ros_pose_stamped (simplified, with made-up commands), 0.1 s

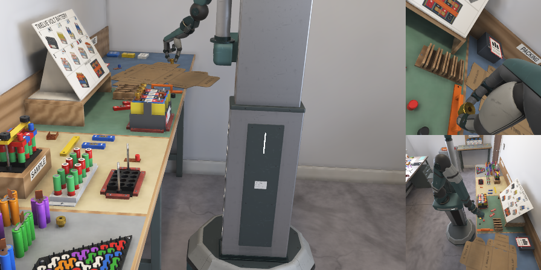R 210 378 989, 0 0 -100, 41 91 0, 7, tips 16 31 124, 16 62 126, 6 45 63. Base. Camera -1739 200 1431, 93 2 -37, 3 -100 4
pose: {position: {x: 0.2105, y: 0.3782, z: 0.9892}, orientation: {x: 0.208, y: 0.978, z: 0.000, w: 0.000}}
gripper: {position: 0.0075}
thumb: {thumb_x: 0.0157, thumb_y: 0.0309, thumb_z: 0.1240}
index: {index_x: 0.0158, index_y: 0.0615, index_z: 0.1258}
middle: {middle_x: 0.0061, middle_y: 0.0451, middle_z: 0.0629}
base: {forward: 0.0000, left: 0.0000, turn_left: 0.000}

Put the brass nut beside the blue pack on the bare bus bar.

pose: {position: {x: 0.2113, y: 0.3783, z: 0.9891}, orientation: {x: 0.208, y: 0.978, z: 0.000, w: 0.000}}
gripper: {position: 0.0000}
thumb: {thumb_x: 0.0171, thumb_y: 0.0404, thumb_z: 0.1216}
index: {index_x: 0.0172, index_y: 0.0510, index_z: 0.1228}
middle: {middle_x: 0.0061, middle_y: 0.0453, middle_z: 0.0630}
base: {forward: -0.0621, left: 0.0000, turn_left: 0.001}
